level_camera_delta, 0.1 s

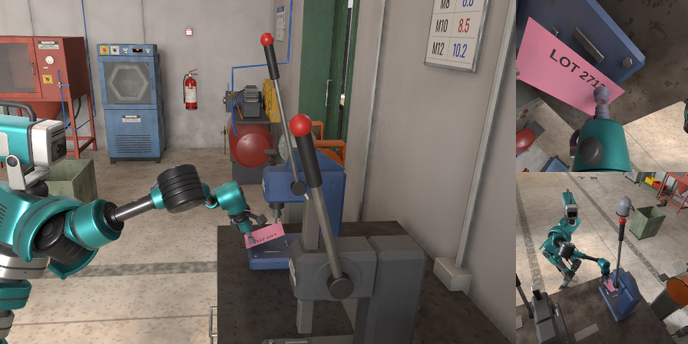R -6 630 1121, 35 93 13, -44 28 -85, 0. Camera 693, 1 33 94, 100 -2 0

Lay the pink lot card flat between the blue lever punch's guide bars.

R502501500
